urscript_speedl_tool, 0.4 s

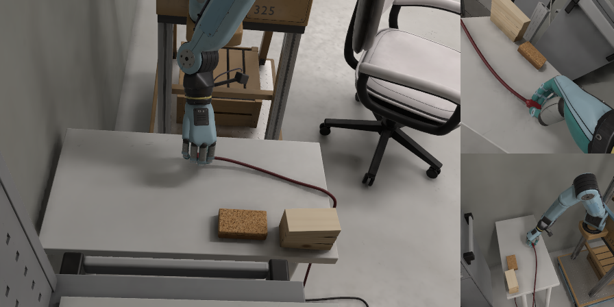R 33 922 719, 0 100 0, 14 0 -99, 13, tips 16 34 123, 22 63 125, 4 62 125, -13 57 121, -28 59 110. Camera 964, 8 78 62, 99 -10 0

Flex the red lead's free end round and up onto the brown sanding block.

speedl(in_tool([0.015, 0.075, -0.030, -0.01, 0.01, -0.72]), a=5)
rq_move(254)
set_thumb([0.002, 0.004, 0.000])
set_index([-0.001, -0.003, 0.001])
set_middle([-0.001, -0.006, 0.000])
set_ring([0.000, 0.000, 0.000])
set_little([0.002, -0.002, 0.000])
